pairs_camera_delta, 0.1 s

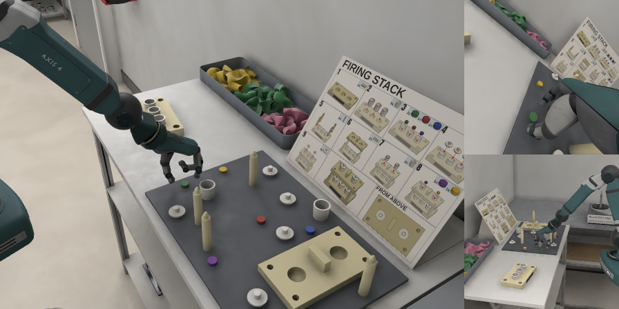R -114 51 1036, 1 81 59, 96 -18 23, 29, tips 15 16 124, 15 77 126, 7 43 74. Base. Camera 688, 0 -81 -59

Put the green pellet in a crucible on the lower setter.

position x=+0 y=+5 z=+2 rotation rx=-0.1 ry=+0.1 rz=+0.0 grip=+1 thumb thumb_x=+0 thumb_y=+0 thumb_z=+0 index index_x=+0 index_y=+1 index_z=+0 middle middle_x=+0 middle_y=+0 middle_z=+0 | base forward=+0 left=+0 turn_left=+0.0
